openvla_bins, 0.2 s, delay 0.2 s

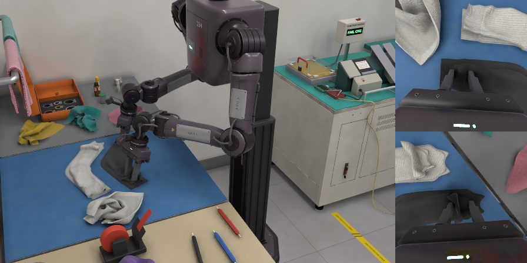R -306 24 1831, -20 84 51, 22 -47 86, 38. L -244 160 1605, -25 93 28, -66 -38 65, 34. Base. Camera 1744, -1 -86 -50

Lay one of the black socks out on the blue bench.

129 126 132 126 128 128 133 131 129 126 128 128 128 116 128 128 128
